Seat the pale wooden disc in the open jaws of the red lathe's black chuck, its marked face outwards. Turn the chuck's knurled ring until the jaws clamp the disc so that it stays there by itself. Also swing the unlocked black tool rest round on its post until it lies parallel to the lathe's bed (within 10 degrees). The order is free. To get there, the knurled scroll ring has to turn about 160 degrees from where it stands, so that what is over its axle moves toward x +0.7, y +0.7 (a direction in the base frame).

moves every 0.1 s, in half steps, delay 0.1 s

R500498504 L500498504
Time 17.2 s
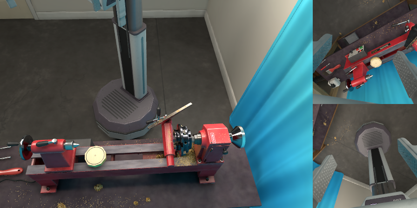C556 R375609429500600500425500566104e361539489 L467606405500600500576500435104e520536438

R500504504 L500502504
R500514504e502516496 L500514504e498514496
R500528504e502532498 L498528504e496530498
R498542504e502544498 L498542504e498542496
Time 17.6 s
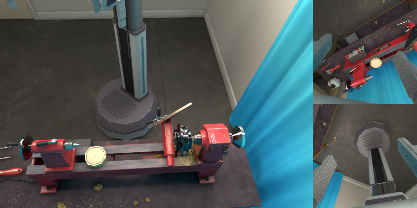C556 R375612429500600500425500566104e361543489 L467609405500600500576500435104e521540438

R500552504e494550497 L498550504e501548492
R500552504e494550495 L500552504e501548492
R500546504e498546496 L500546502e500544496
R498540504e502542498 L500540502e498542498
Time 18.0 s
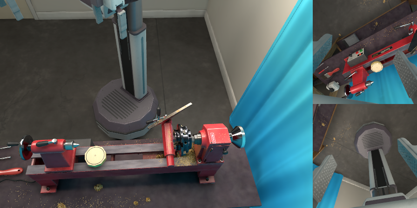C556 R375623429500600500425500566104e360552488 L467620404500600500576500435104e521549437

R500540504e502542498 L500538504e498542498
R500538504e504542498 L501538506e498542498
R500540504e502544498 L500540504e498542496
R500540504e502544498 L500540504e496542496
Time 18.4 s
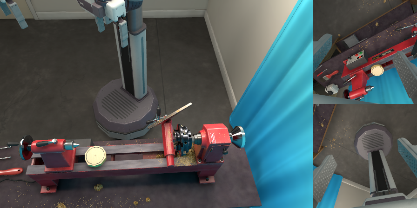C556 R375632429500600500425500566104e360561488 L467630405500600500576500435104e521558437

R500540504e502544498 L498538502e496542498
R498538504e504542498 L498536502e496540500
R498532504e510538499 L500530504e494536504
R500518504e512526499 L500518504e492526505
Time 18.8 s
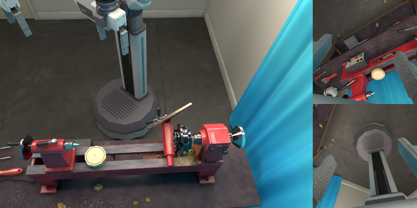C556 R375639429500600500424500566104e360569489 L467636404500600500576500435104e521566438

hold
hold
hold
hold
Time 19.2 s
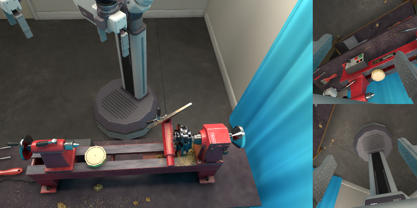C556 R375640429500600500425500566104e361571489 L467637405500600500576500435104e520568438

hold
L523520468500506500460e501504490
L546540432500510500460e502510480
L559552411500512500460e505520465
L560554409498512500460
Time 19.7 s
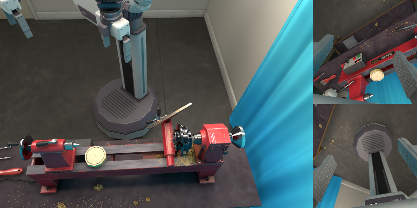C556 R375640429500600500425500566104e361571489 L473642395500600501573501431091e521570434

L559552411498512500463e499520460
L559552413498512498500e489512463
L559550415498512498500e484514457
L557550415496512498500
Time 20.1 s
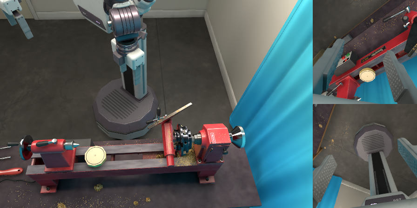C556 R375640429500600500425500566104e361571489 L485654377500600501566501425056e520573426

L559552411496514500500
L560552409498512500500
L562552408498512498500
L555548417498512498500
